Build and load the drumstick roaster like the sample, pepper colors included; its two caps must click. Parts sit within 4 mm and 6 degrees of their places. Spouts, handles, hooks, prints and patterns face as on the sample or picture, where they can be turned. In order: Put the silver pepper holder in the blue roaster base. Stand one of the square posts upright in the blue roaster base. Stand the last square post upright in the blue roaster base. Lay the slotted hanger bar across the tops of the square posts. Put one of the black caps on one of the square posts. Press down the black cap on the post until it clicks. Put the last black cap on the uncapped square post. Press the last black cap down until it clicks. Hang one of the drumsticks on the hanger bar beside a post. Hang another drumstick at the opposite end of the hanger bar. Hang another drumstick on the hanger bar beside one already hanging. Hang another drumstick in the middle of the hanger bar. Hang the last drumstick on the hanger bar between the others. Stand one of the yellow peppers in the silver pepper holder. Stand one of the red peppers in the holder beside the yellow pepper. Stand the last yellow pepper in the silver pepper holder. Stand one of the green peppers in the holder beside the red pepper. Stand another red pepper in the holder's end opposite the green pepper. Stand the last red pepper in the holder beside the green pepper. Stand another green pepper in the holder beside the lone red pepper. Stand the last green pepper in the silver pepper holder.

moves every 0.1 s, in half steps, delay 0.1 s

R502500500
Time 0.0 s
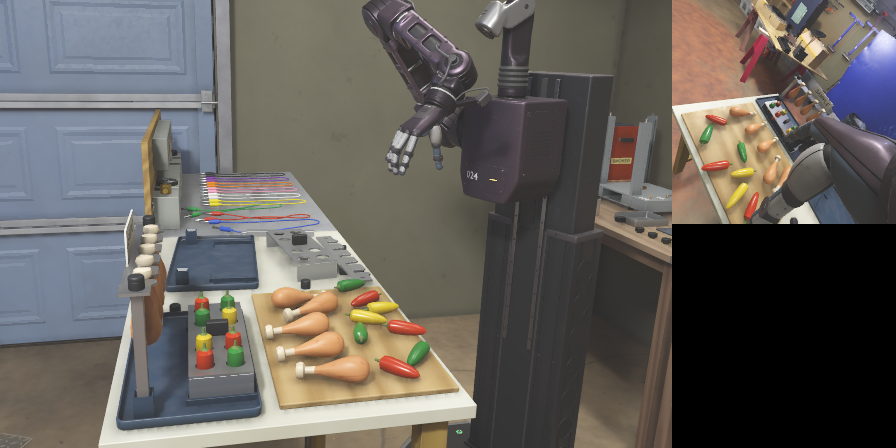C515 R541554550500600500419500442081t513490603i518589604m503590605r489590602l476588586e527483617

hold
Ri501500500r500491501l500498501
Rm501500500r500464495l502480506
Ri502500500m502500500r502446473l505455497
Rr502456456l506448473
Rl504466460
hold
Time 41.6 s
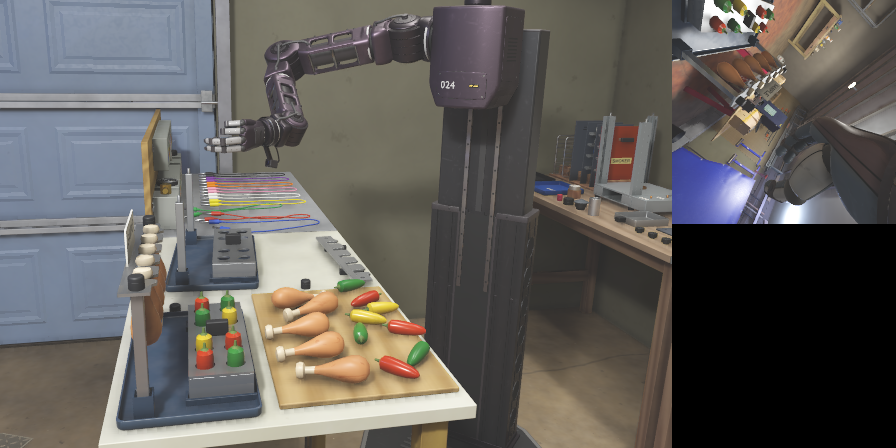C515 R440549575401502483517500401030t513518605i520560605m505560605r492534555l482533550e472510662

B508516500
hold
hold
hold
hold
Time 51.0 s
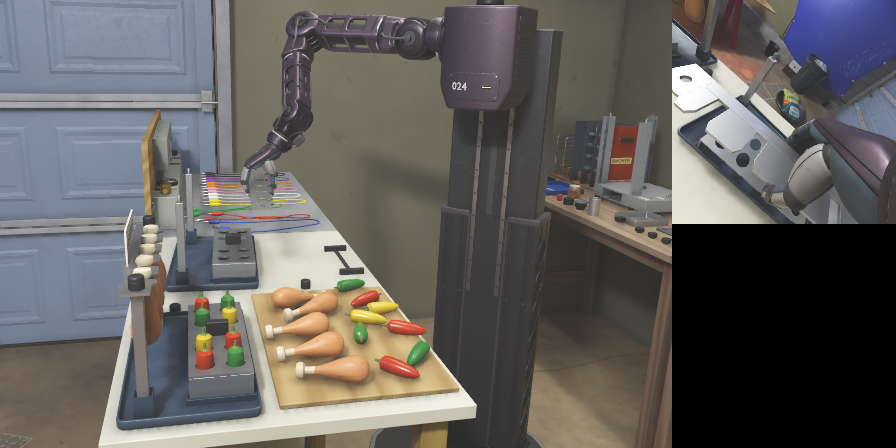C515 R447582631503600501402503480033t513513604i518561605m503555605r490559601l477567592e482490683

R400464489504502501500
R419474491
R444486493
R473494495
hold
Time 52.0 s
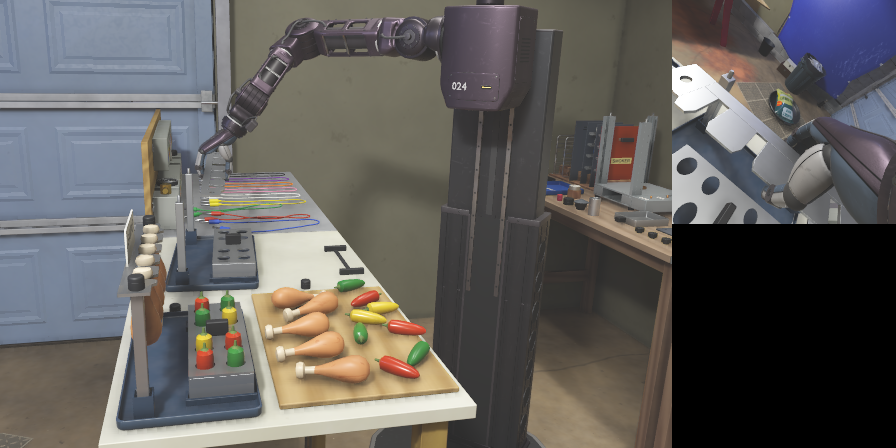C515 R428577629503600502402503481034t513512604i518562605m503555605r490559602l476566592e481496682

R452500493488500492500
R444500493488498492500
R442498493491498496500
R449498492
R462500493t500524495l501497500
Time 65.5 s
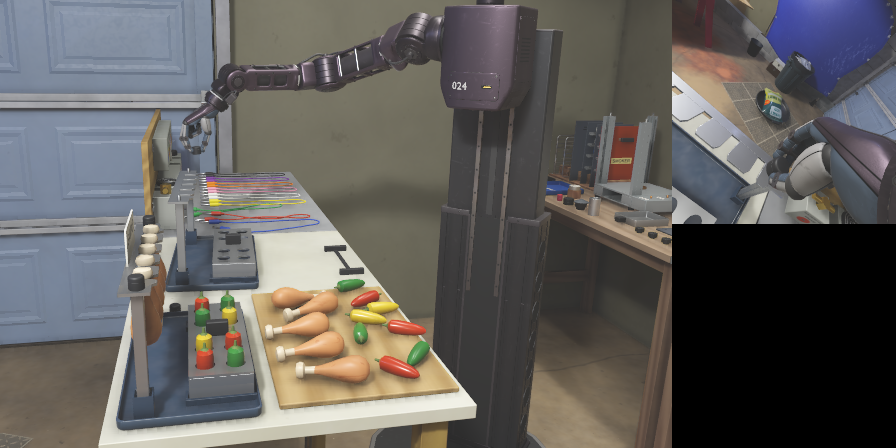C515 R406568669501600500401501488014t512527604i520553605m504553605r492536547l482535543e494517694

R470542532
R493530514
hold
R502502502
hold
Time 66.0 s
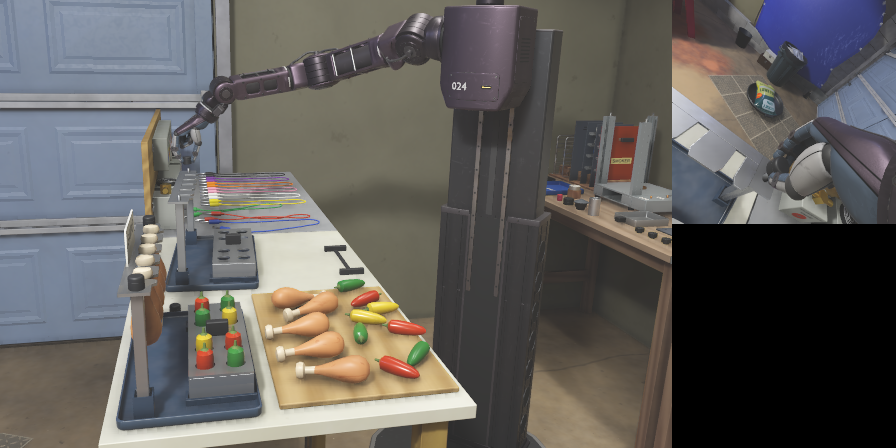C515 R404573671500600500400500490014t512527604i520553605m504553605r492536547l482535543e491516691

hold
R504500497503500504500
R506502499505500507500
R506504501506500509500
R506502501506500509500
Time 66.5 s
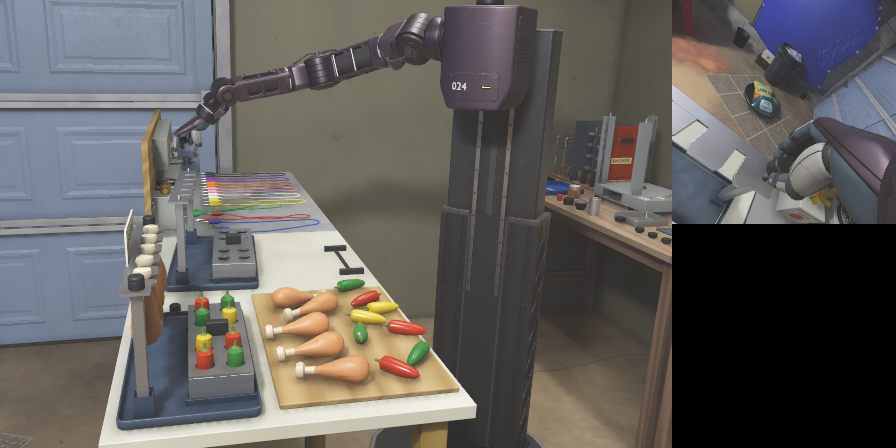C515 R404574672496600503401496490014t512527604i520553605m504553605r492536547l482535543e492517692

R506502499506500509500
R506502499506500509500
R506508497
R504510497
R502514498
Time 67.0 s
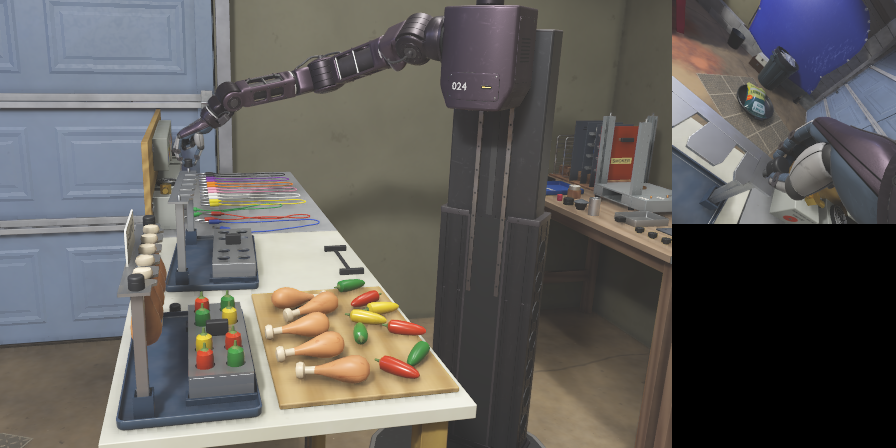C515 R405575672491599506401492490014t512527604i520553605m504553605r492536547l482535543e494519694

R502516498
hold
R502504498
hold
hold
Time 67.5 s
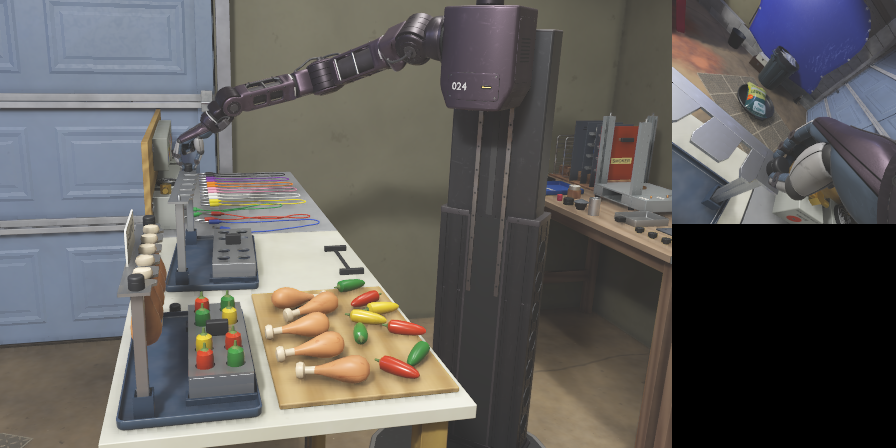C515 R404578672491599506401492490014t512527604i520553605m504553605r492536547l482535543e493520693

hold
R504496499t501514495i499492497m501493497
Rt501500500i500499500m500499500
R504496497t500498500i500502500m500502500
R502492498t500497500i500504500m499504500
R502480498t500491500i500510500m500510500r500500501l500500501
R504468499496500503500t500489500i499510500m501512500r500497503l501498502
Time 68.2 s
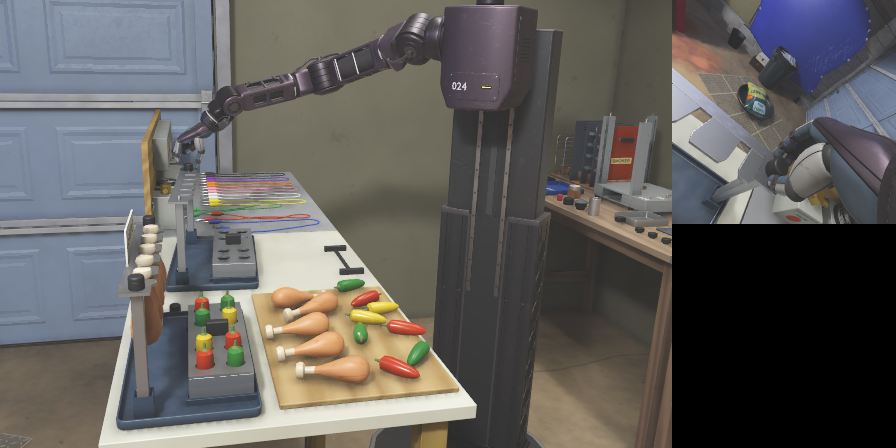C515 R404577672491599506401492490021t512523604i520556605m504556605r492536547l482535543e494519693

R504460501486500511500t500493500i500506500m501506500r500498505l500498504
R503460506475498517500i500501500m501501500r500499503l500499503
R504474507480498514500r500500502l500500502
R503490504491500506500i500499500r500501503l500500503
Rr500500504l500500502
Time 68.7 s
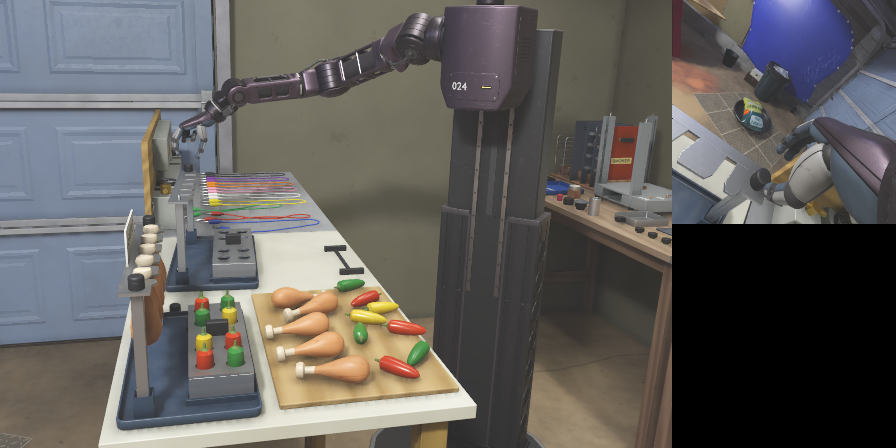C515 R404569673482598493402482491036t512515604i520564605m505564605r492534552l482533547e499522697

hold
Rl501500502
hold
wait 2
R501498496
hold
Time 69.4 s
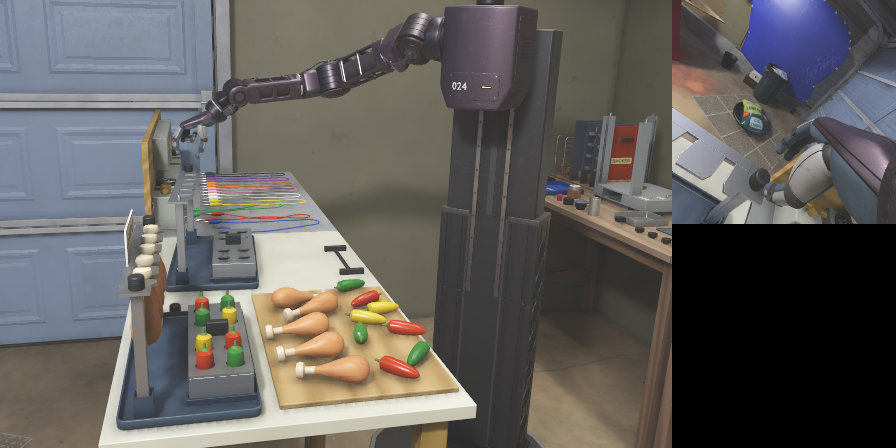C515 R404569673482598493402482491036t512515604i520563605m505563605r492534555l482533550e499522697

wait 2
Rt504502501i500503500
Rt524513499i501516499m500509502r500500504l500499501
Rt541531489i502534493m500528503r498508529l499500514
Rt541547474i502548481m499553490r495543545l494517533
Rt519555463i501540479m498552481r493579528l485553531
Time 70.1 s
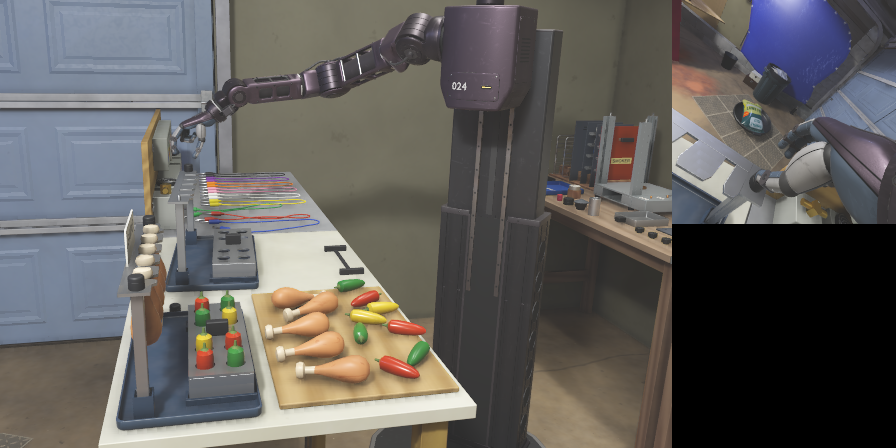C515 R404569673482598493402482491039t544533601i522587603m505582609r492534573l482532558e499522697

Rt496546466i500521486m498532483r495580498l485565511
Rt488528479i500506494r498550481l487551492
Rt495509493i499498502m500501500r500518486l496518491
Rt497496504i494481514m500485509r500497502l498504496
Rt494482511i491454522m500440511r502459518l502484509
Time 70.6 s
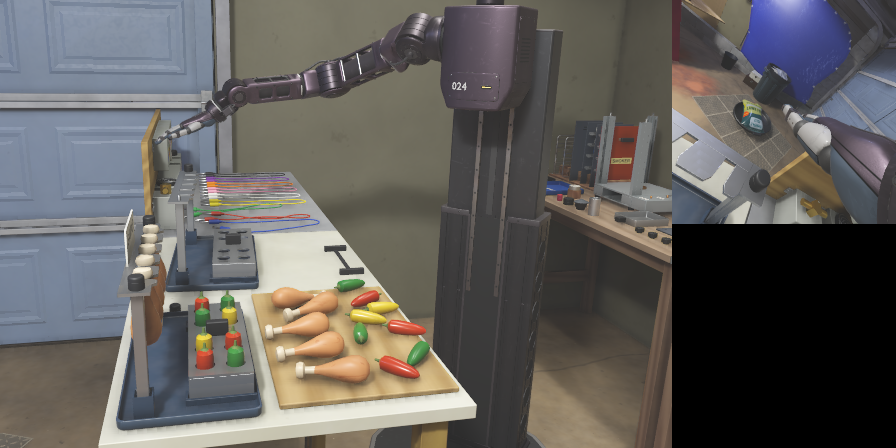C515 R404569673482598493402482491022t551585563i522616587m503623592r485620583l466596578e499522697

Rt483470510i494434517m501418483r505423502l509452505
Rt474462501i497446507m502435464r506424469l514439484
Rt476469495i501464497m502470461r505454458l512453467
Rt483479494i501485497r502487471l508482469
Rt492490499i501493498
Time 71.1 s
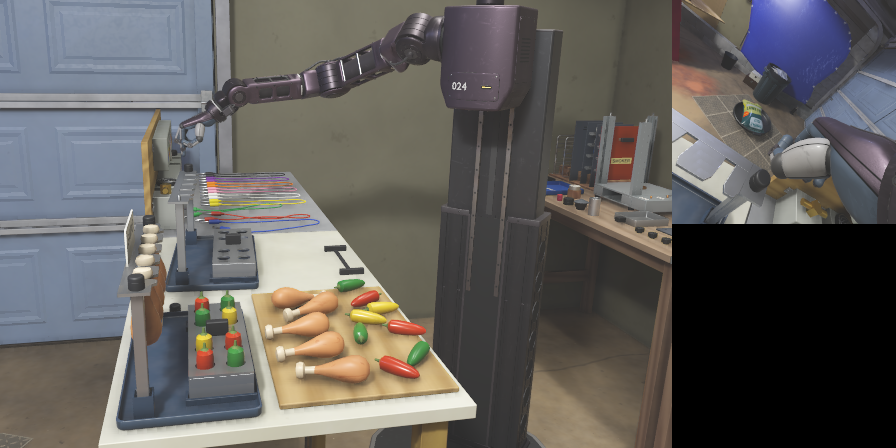C515 R404569673482598493402482491000t522541570i514543605m505537565r492534561l480532557e499522697

Rt497496499i500496499r500500495l501500495
R504502497t498498499i500498500m500500499r500500496l500500497
R504508497e498496498
R504514497
R502518498t500500499
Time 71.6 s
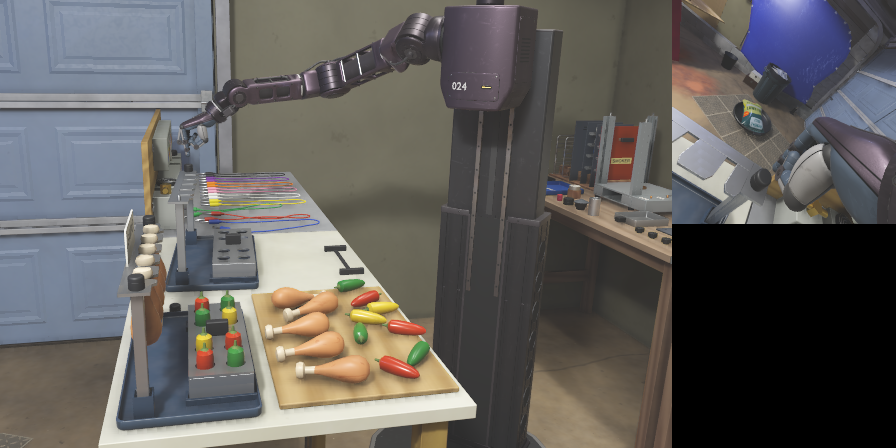C515 R404571673482598493402482491000t518537568i515539604m505537562r492533556l481533551e499521697

R502520498
R502520498
R504522497
R504526497
R504530497
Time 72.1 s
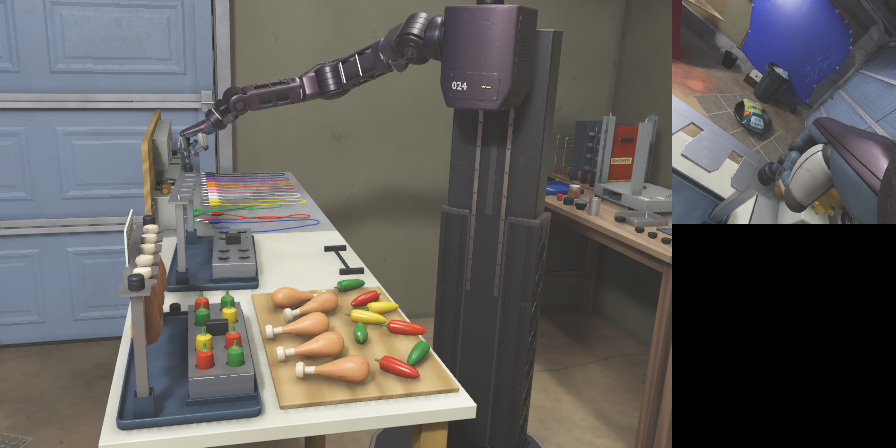C515 R404575672482598493402481491000t518537567i515538604m505537562r492533556l481533551e498523696

R504540499
R502546502i500501500
hold
Ri499503501
R503546504
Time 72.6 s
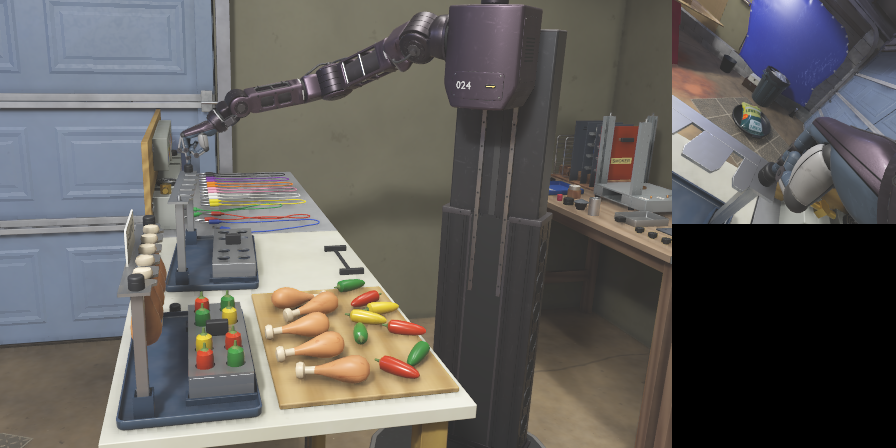C515 R404575672479598492403479491000t518536568i515538604m505537562r492533556l481533551e497524695

Ri499504502
hold
R503534506503502493500i500503501
R501522506i499504501
R501506504i500503501
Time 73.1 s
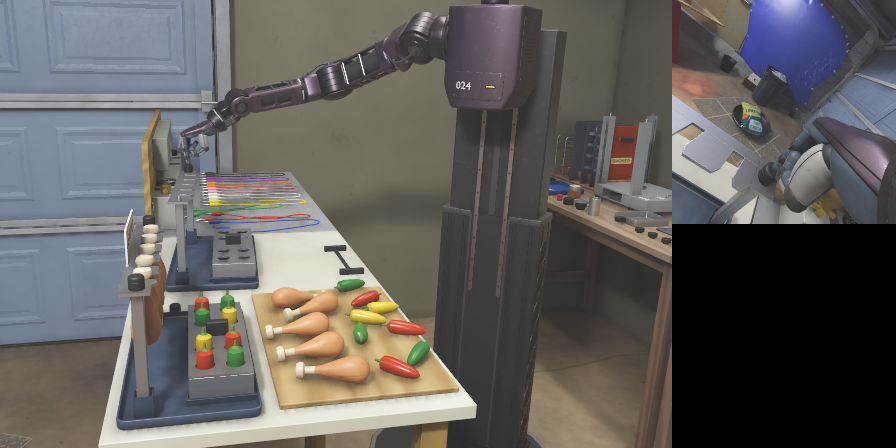C515 R404575672481598492402480492000t518537567i515539604m505537562r492533556l481533551e498524695

R502490502i500502501
R504476501i500503501
R504466497
R506468497i500499500
R505478495
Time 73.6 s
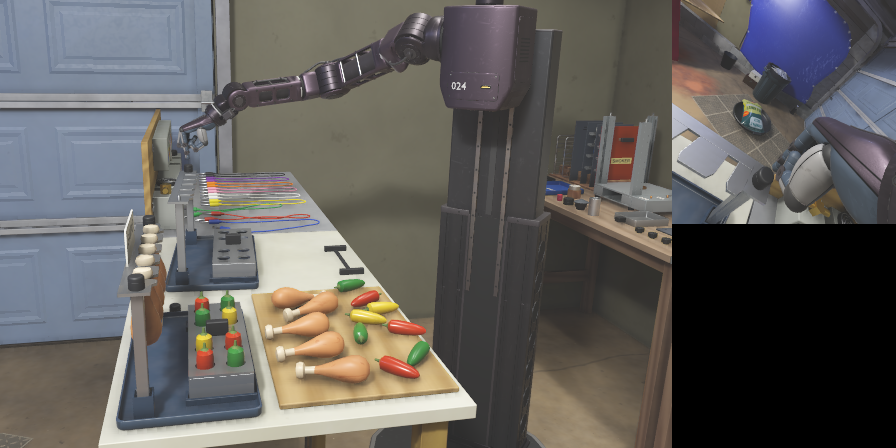C515 R404569672482598493402482492000t518537567i515540605m505537562r492533556l481533551e499522697

R504490497
hold
hold
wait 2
Rt499500507i499507502m500500504
Rt498493525i500523504m499503519
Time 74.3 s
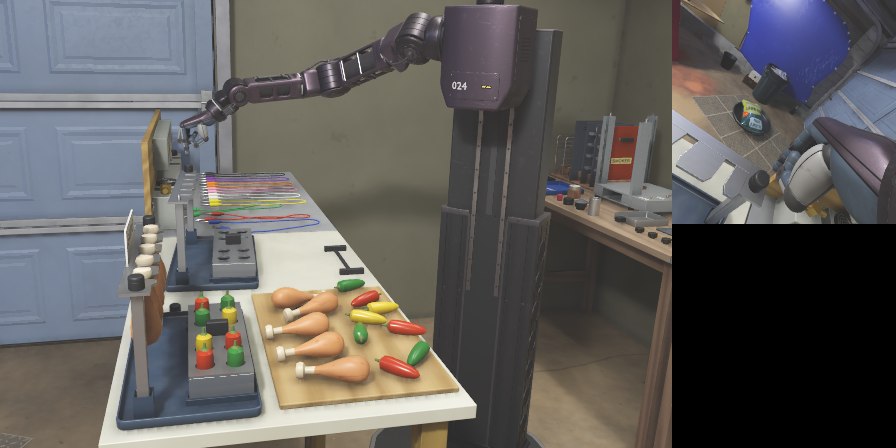C515 R404569672482598493402482492000t518537568i515541605m505537563r492533556l481533551e499521698

Rt496473535i501535502m499521535l501500499
R502498498t496457528i505538498m500541536
Rt497461513i505525497m501549523
Rt499475502i504518496m501532508
Rt499489499m501517501
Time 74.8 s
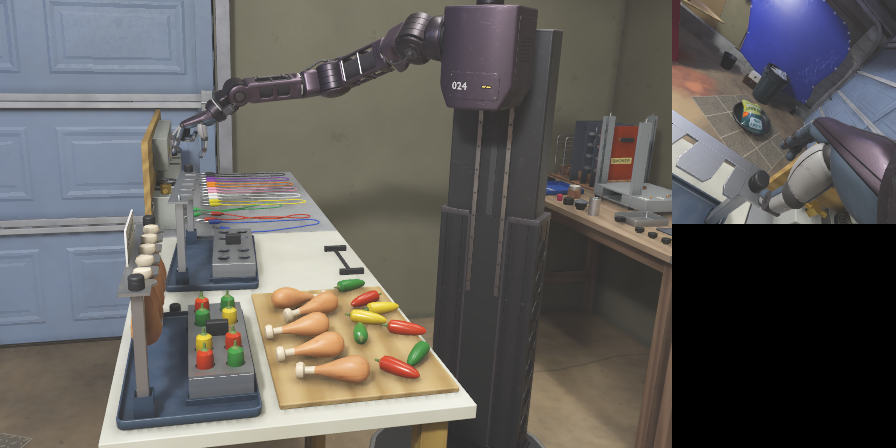C515 R404569673482598493402482492071t513497604i518581607m505579605r492533556l482532550e499521697

Ri501506498m500506500
hold
Rt500499500
R502490498t500510501i500490500m500489500
R502472498t500511501i500489500m500488500
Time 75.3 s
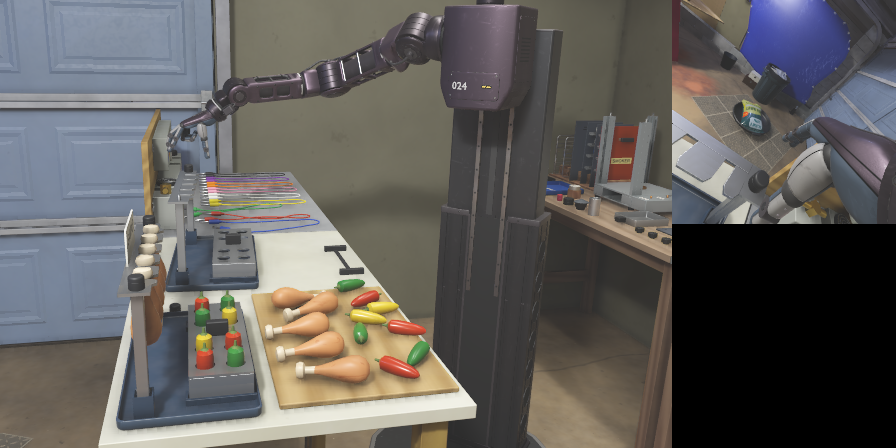C515 R404568673482598493402482492081t512491604i519585606m505587605r492533556l482532550e499521698

R504456497t500512501i500489500m500488500e495480507
R504450497i501490500m500488500
R504456497t500505500i501488500m500488500
R502476498t500504499i500489500m500488500
Rt500502498i500496500m500495500
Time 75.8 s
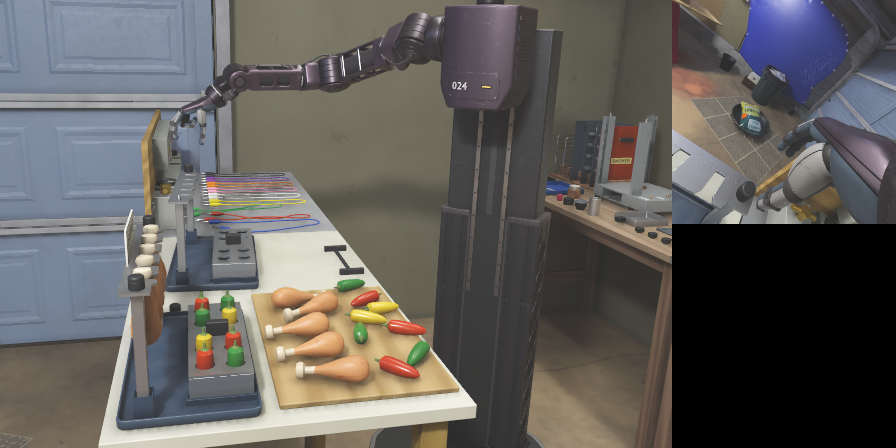C515 R404559672482598493402482492049t513505605i520566605m505567605r492533556l482532550e499518699

Rt500508499i500497500m500496500
Rt500502500i500499500m500499500
Rt500507500i499494499m500495499r500501499
Ri500499500m500499500
Rt500505500
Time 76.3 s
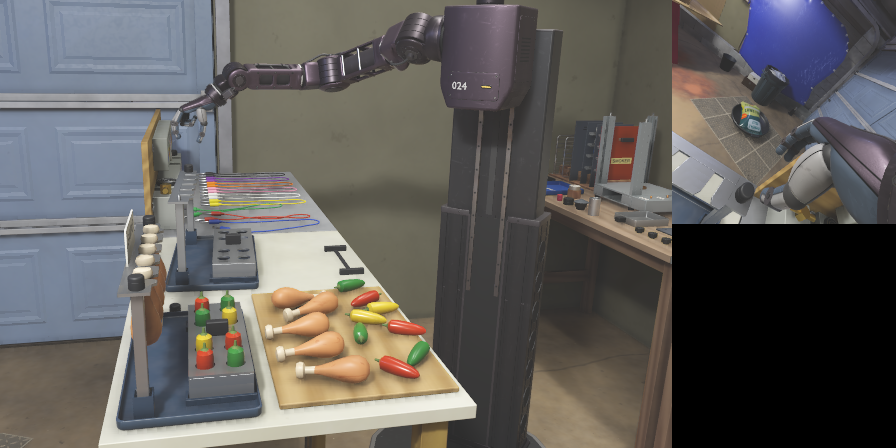C515 R404559672482598493402482492036t513513605i520561605m505562605r492534555l482533550e499518699

Rt500505500i500499500m500499500 B504506493
Rt500502500i500501500m500501500r500500501 B513517480
B523529464
B531538452
B535543446
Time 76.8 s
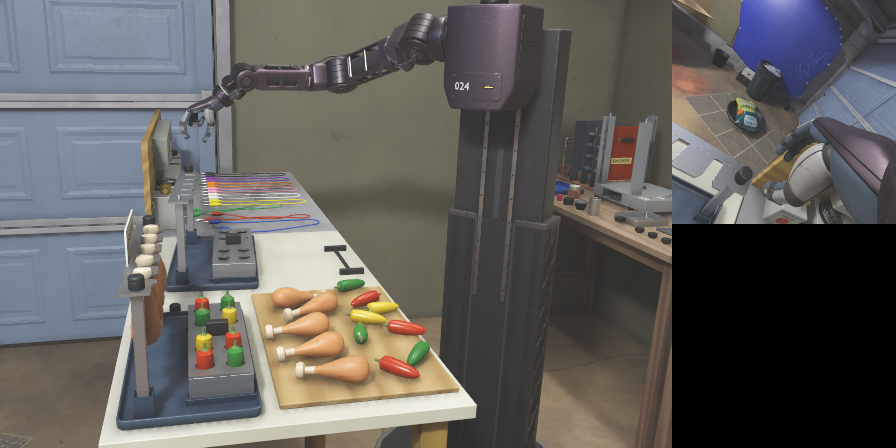C515 R415558678481598495402482503035t513516605i520563605m505563605r492534556l482533550e509518695

B536545445
B534541449
B527533458
B518523471
B508511486
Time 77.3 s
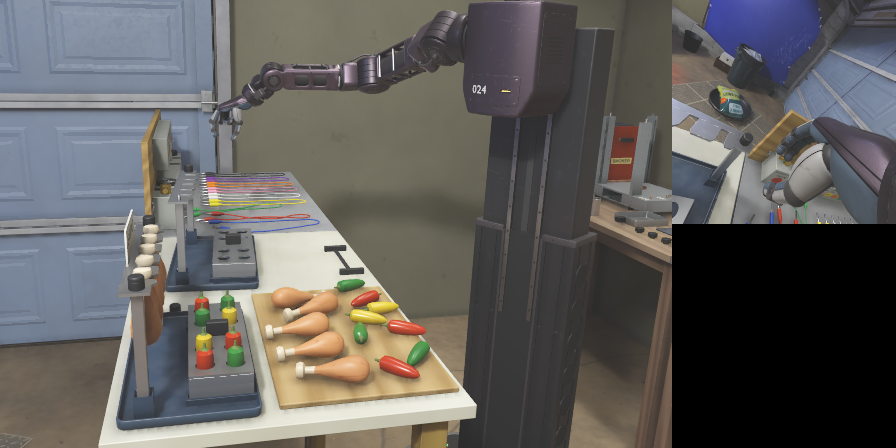C515 R429559682481598498403482517035t513516605i520563605m505563605r492534556l482533550e527518684

hold
hold
hold
hold
hold
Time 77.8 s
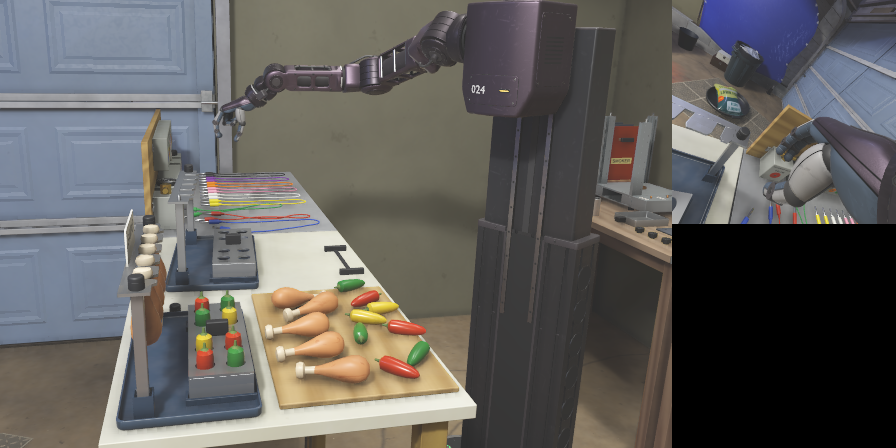C515 R429559683481598498403482518035t513516605i520563605m505563605r492534556l482533550e527518684

hold
hold
hold
hold
hold
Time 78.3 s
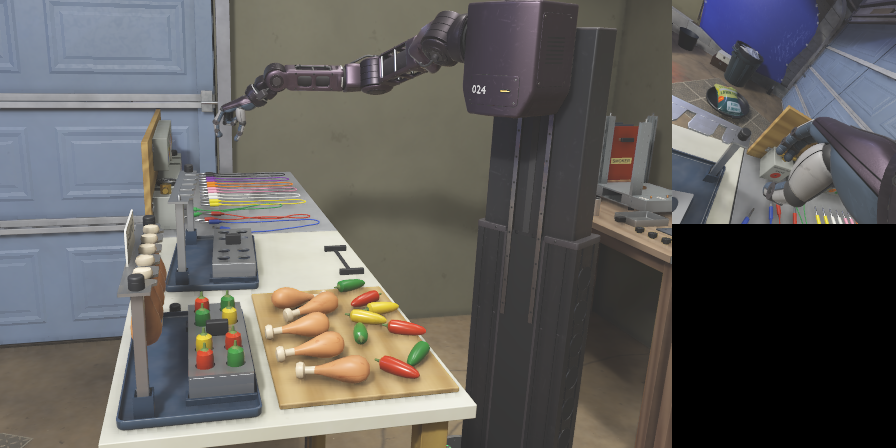C515 R429559683481598498403482518035t513516605i520563605m505563605r492534556l482533550e527518684

hold
R502504498
R502514498e498514498
R502526498e498528498
R502538498e498538498
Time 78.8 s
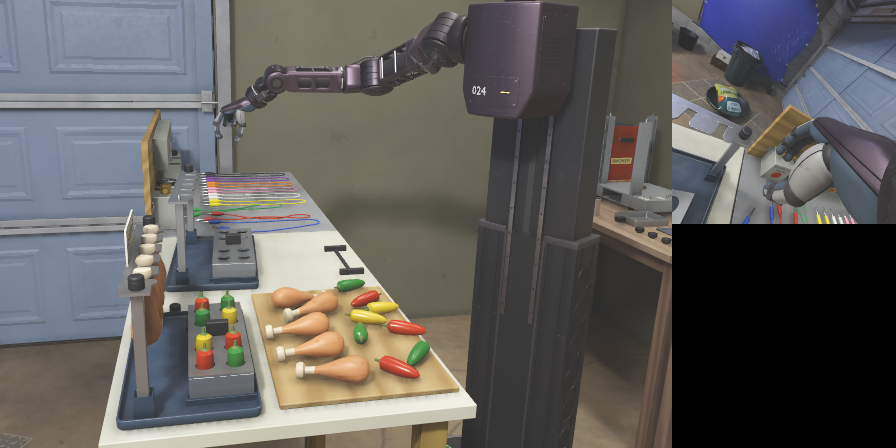C515 R429563683481598498403482518035t513516605i520563605m505563605r492534556l482533550e527520684

R502548498e498540498
R502550498e498542498
R501544496e498542498
R499536496e498540498
R502538498e498540498
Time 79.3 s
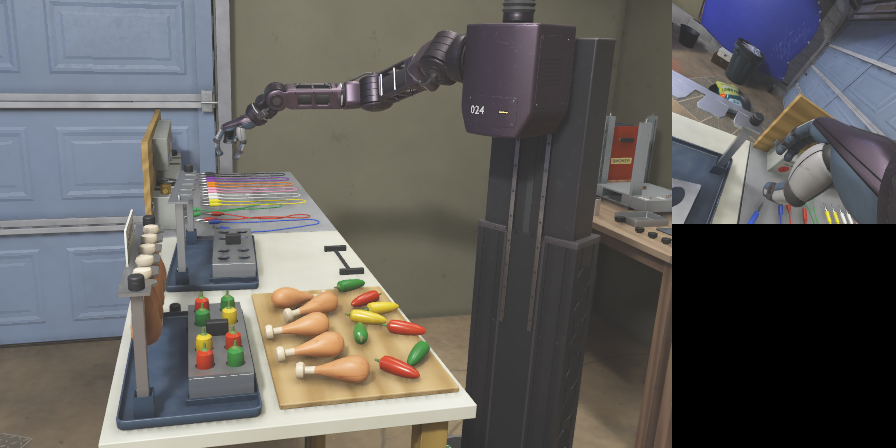C515 R429573683481598498403482518035t513516605i520563605m505563605r492534556l482533550e527531684

R502538498e498538498
R502536498e498536500
R502538498e498540500
R502542498e498544498
R502538498e498540498
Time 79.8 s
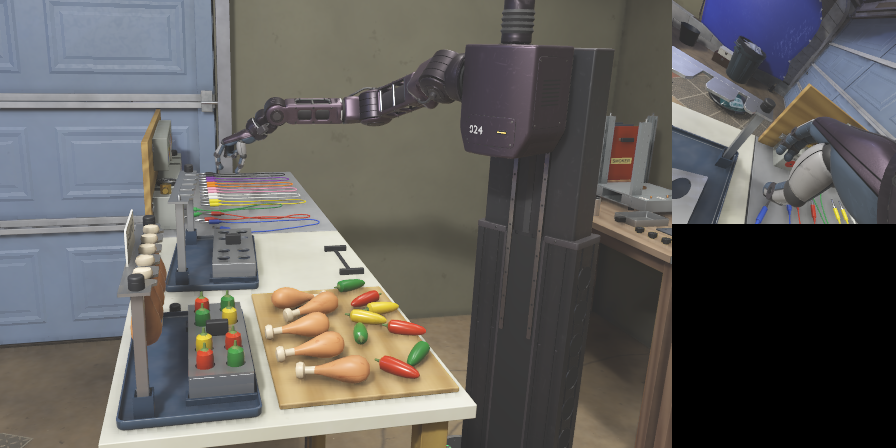C515 R429584683481598498403482518035t513516605i520563605m505563605r492534556l482533550e527541684

R502536498e498538498
R501536496e498536500
R501540496e498540500
R500542498e496544499
R500544498e498546498
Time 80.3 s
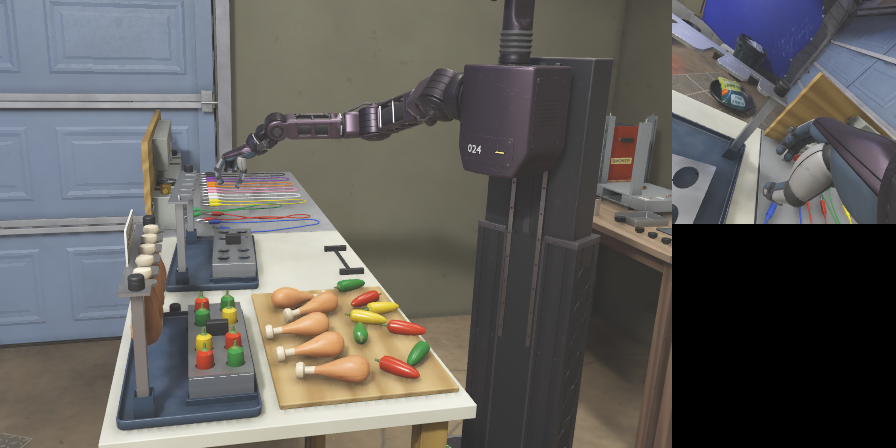C515 R429594683481598498403482518035t513516605i520563605m505563605r492534556l482533550e527551684

R502546498e498546498
R502544498e498544500
R502542498e498544500
R502540498e498546500
R502532498e498544500
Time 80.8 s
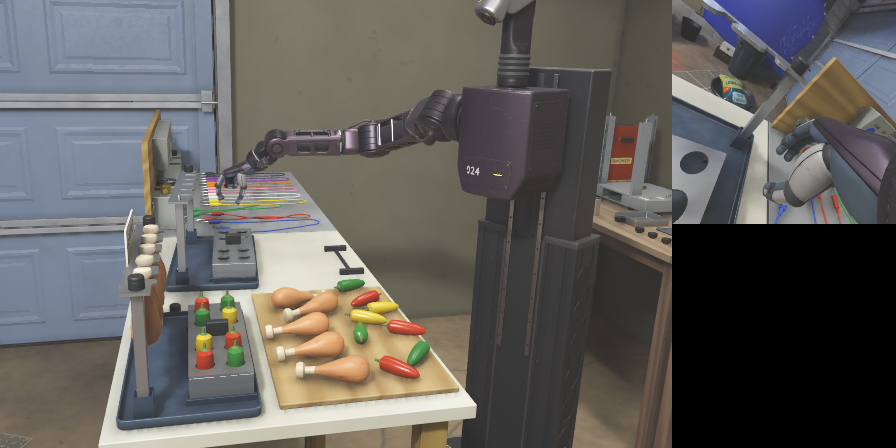C515 R429605683481598498403482518035t513516605i520563605m505563605r492534556l482533550e527562684

R502520498e498528500
hold
hold
hold
R502500489496500499500
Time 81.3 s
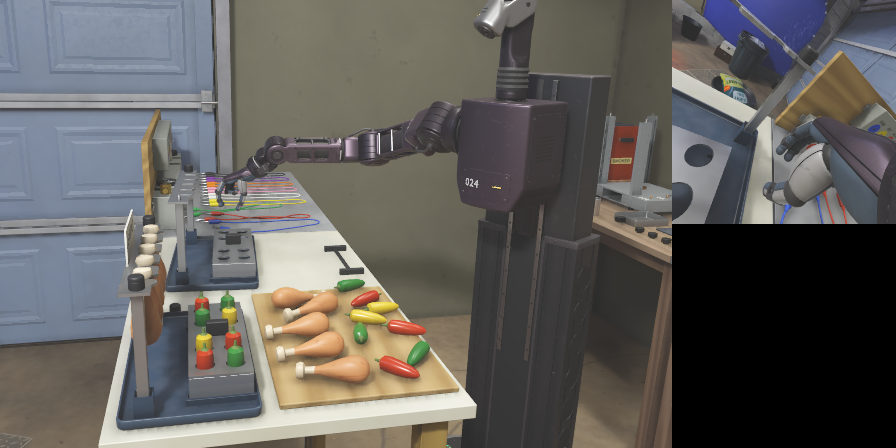C515 R429607683481598498403482518035t513516605i520563605m505563605r492534556l482533550e527566684

R503488465483500497500
R510468425462498493500
R521440380439492490500
R538414352426482484500
R557396344425472480500
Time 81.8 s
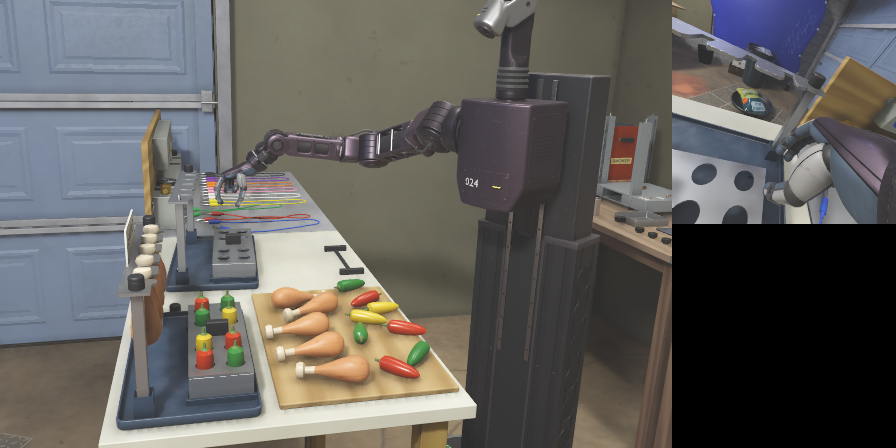C515 R433597661489592462402495517035t513516605i520563605m505563605r492534556l482533550e527568683

R567396363435468480500e495502497
R560416401454470485500
R540448443474480491500
R518476476487490496500
hold
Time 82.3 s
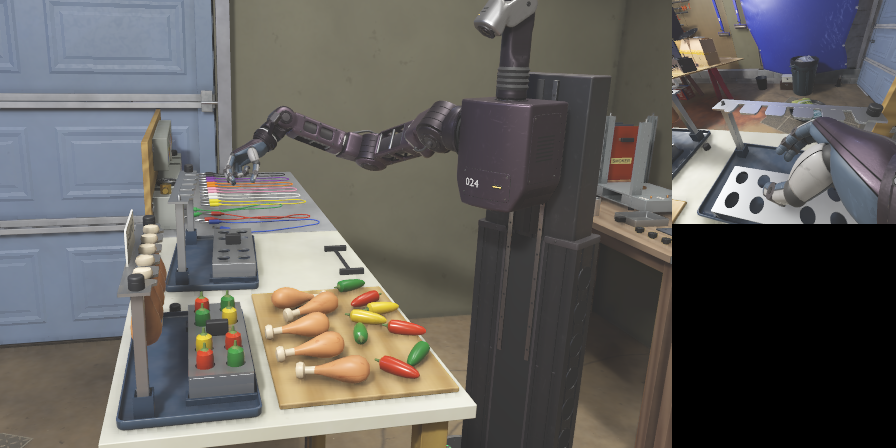C515 R445579639508574433400508497035t513516605i520563605m505563605r492534556l482533550e527568683

R502500498
hold
hold
R501500496
R499504494500500498500
R498512488
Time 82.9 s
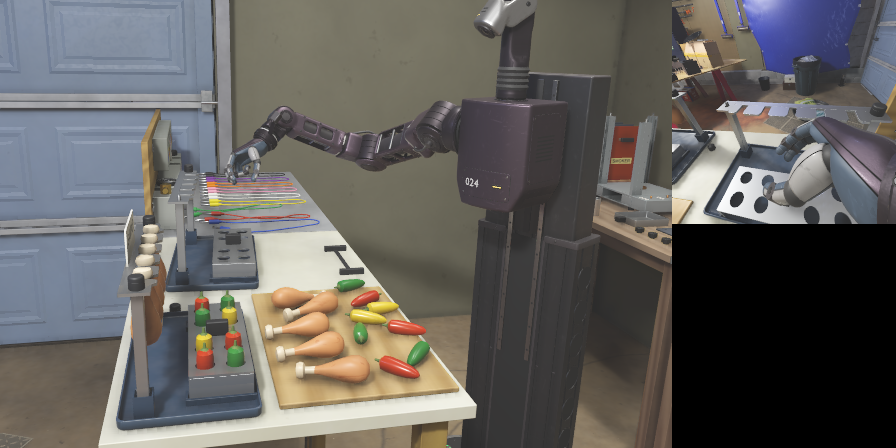C515 R445580639509573432400509497035t513516605i520563605m505563605r492534556l482533550e527568683

R495518483497502496500e492510491
R493524475495502495500e489516488
R491530467492502491500e485516485
R490538459492500491500e482520481
R488542451492500491500e479522476
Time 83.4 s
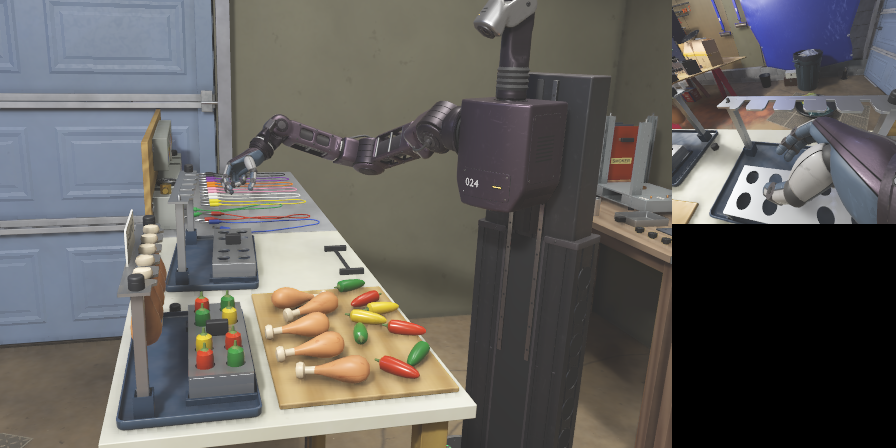C515 R443587631512569428401515497035t513516605i520563605m505563605r492534556l482533550e524572680

R487544443492500489500e476524472
R487546435494500489500e473524469
R488548427494500489500e471524465
R490548416494498489500e470522461
R492546408494498489500e465520458
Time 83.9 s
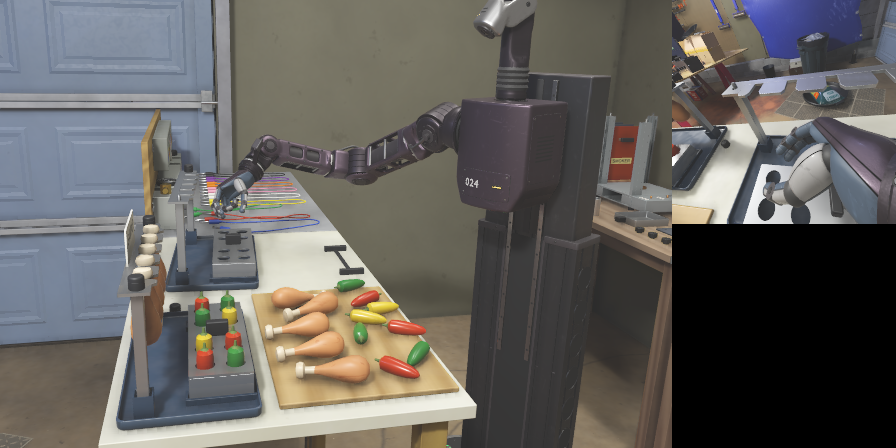C515 R440598613520563425403524495035t513516605i520563605m505563605r492534556l482533550e517577672

R493544402496496489500
R494538397496496491500
R496534395498494492500e459508447
R498528394501494496500e459502447
R498524394504492497500e457494447
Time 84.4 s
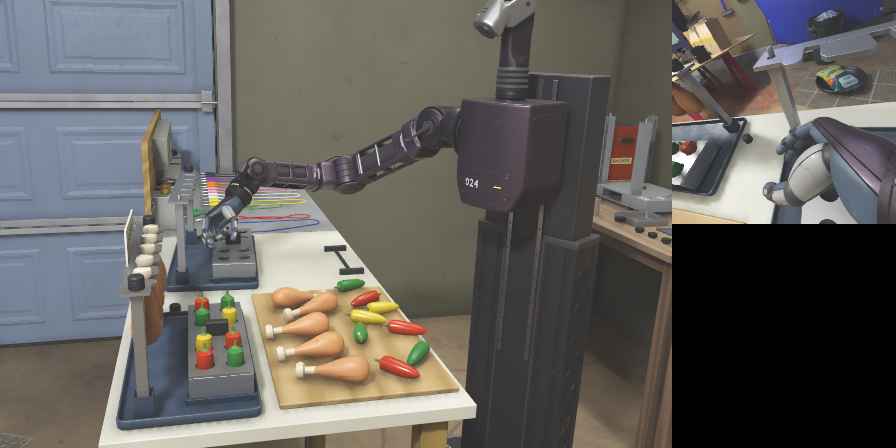C515 R438607591527560425405531490035t513516605i520563605m505563605r492534556l482533550e508580660

R498518396504492499500e457490445
R499512402507494503500e459484447
R498506409509494504500e461478448
R498502417510494508500e462472450
R494498428512494510500e463466454
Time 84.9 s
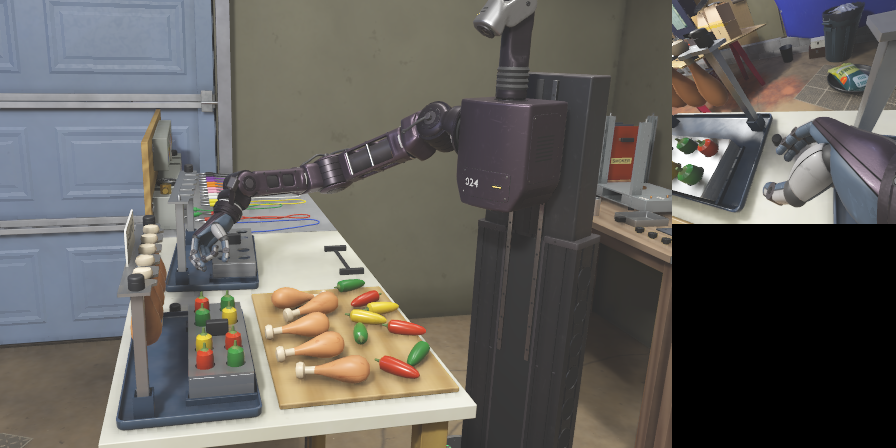C515 R437610565530566431405529486035t513516605i520563605m505563605r492534556l482533550e497576646

R490494439513496512500e467462458
R488490449513496514500e470460461
R484486458513498514500e472458463
R481484467513498516500e475456468
R477480476513500516500e480456473
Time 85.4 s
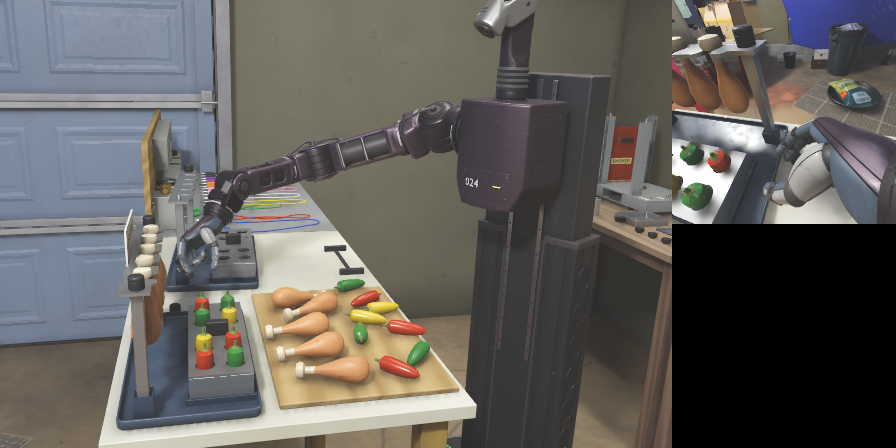C515 R433608555524576440403519486035t513516605i520563605m505563605r492534556l482533550e490566637

R477478484512500518500e484458479
R476476492511502516500e486460482
R475476499511502516500e489460486
R474476503509504515500e492466489
R476476505507502515500e492468491
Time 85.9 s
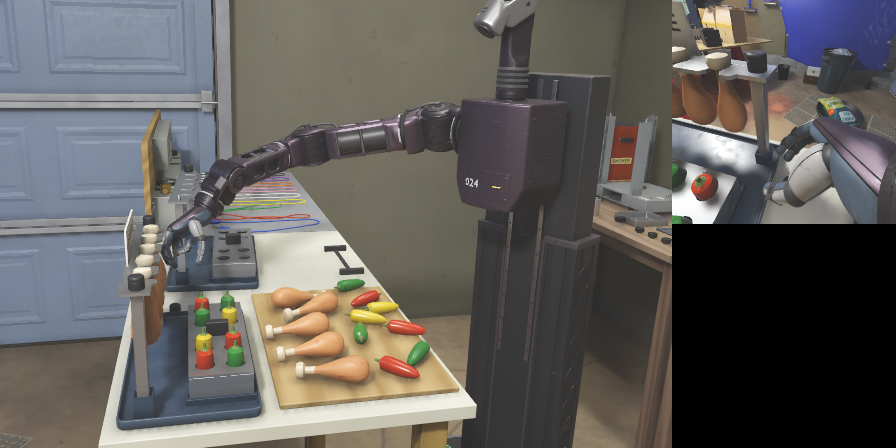C515 R425602554512584447401507489035t513516605i520563605m505563605r492534556l482533550e487556632

R481478506507502513500e495474495
R483480505506502509500e497476494
R487484507505502507500e497480496
R491488504503502506500e497484496
R496492503
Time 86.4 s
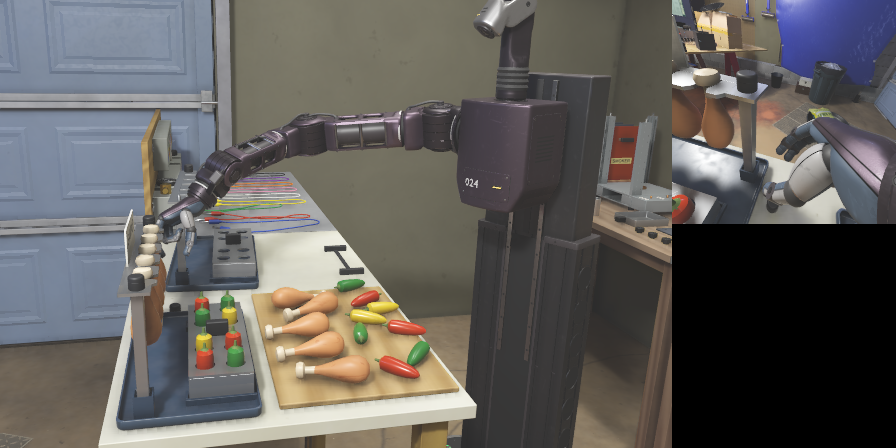C515 R421599555505586450400501490035t513516605i520563605m505563605r492534556l482533550e486550631

hold
R502498502
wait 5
R504498501
R504498501500500502500
hold
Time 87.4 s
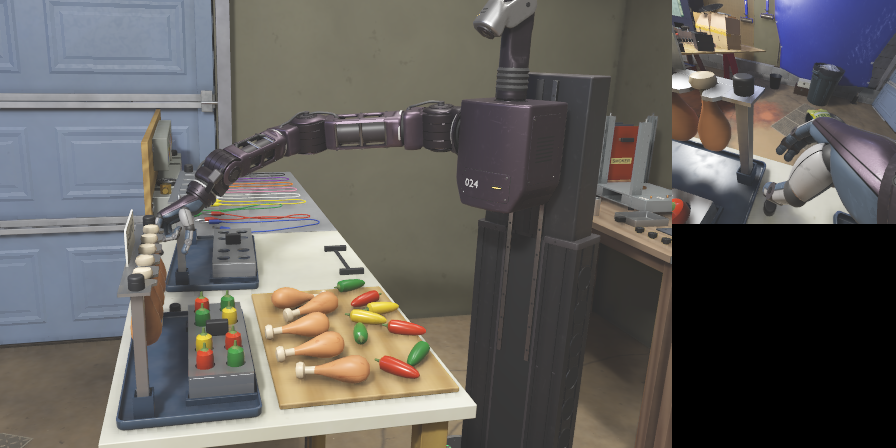C515 R421599556505586450400500491035t513516605i520563605m505563605r492534556l482533550e486550631

hold
hold
R502518502
R502538502
R502560502
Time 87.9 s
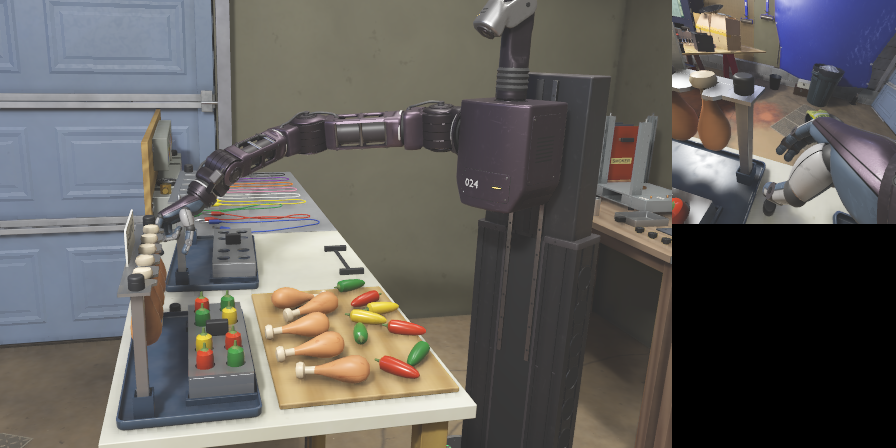C515 R421602556505587450400500491035t513516605i520563605m505563605r492534556l482533550e486551631

R502570500
R502576500502500500500
R502576500
R502574500
R502568502t500505500i500495500m500495500
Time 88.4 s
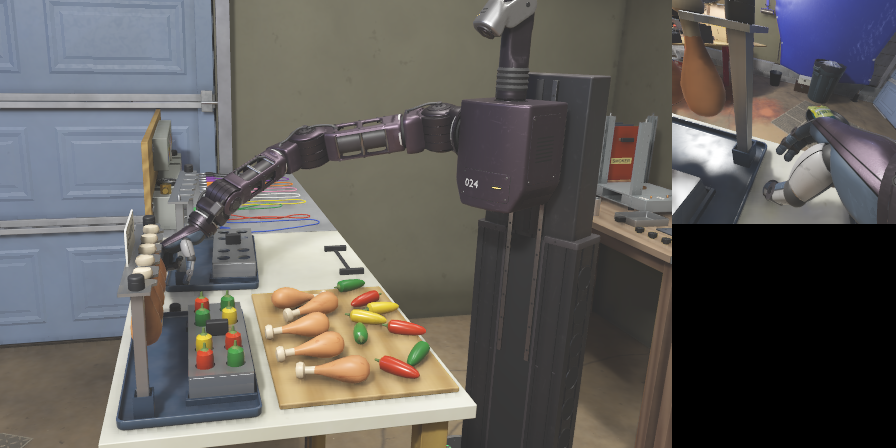C515 R421619556505587451400500490035t513516605i520563605m505563605r492534556l482533550e486560626

R504552501
R504534501t500505500i500495500m500495500
R502514500t500505500i500495500m500495500
R502504500t500505500i500495500m500495500
Rt500505500i500495500m500495500
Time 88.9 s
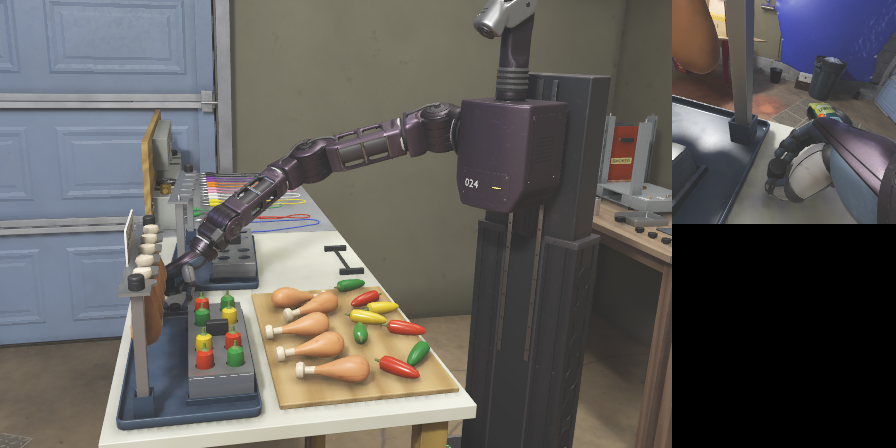C515 R421629556505587451400500491022t513522605i520556605m505556605r492534556l482533550e487565623

Rt500502500m500495500
Rt500499500i500500499m500495500
Rt500506498i499496499m500498499
Rt501519494i499491497m500494496r500500498l501501499
R504494499t502525492i498489497m500492496l501500498
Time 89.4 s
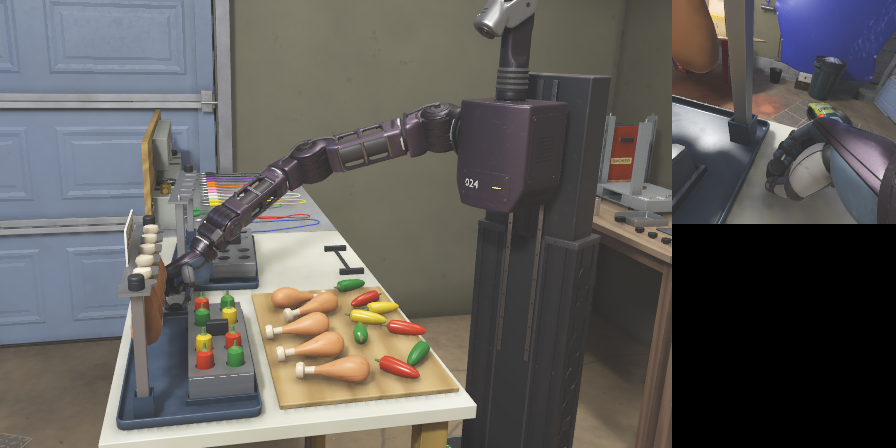C515 R421629556505587451400500491017t513524604i520553605m505552605r492534555l482533550e487565623

R502478500t502523492m500491496r500500497e494484503
R502456500i498488496m499490495l501500498
R503424504m499489495r500500498l501500498
R503396506t503520493i498487496r500500498
R502374510r500500498l500500498
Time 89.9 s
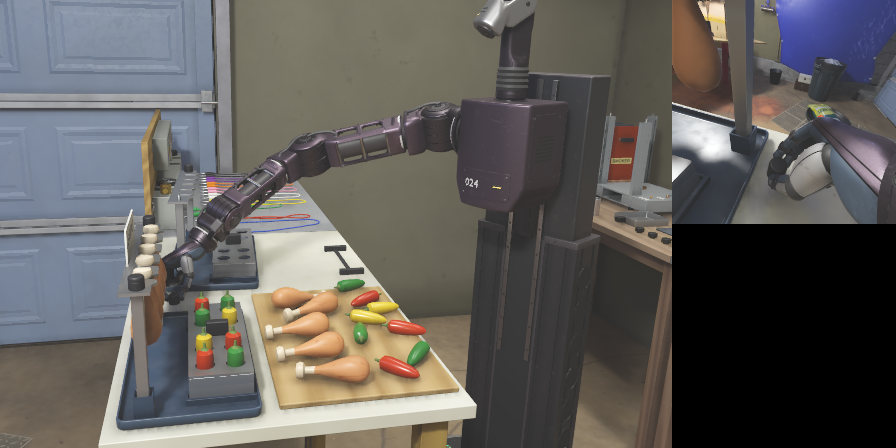C515 R420616557505587451400500491015t512526604i520554606m505552605r492534552l483533546e486557628

R502366512
R501360514t504523491i498485495m500488495r500500498l500500498e501438536
R500358518t504526489i498484494m500487494r500500498e502438530
R499362525t504528488i498483494m499486493r500500498l500501499
R499366535r500501498l500501499
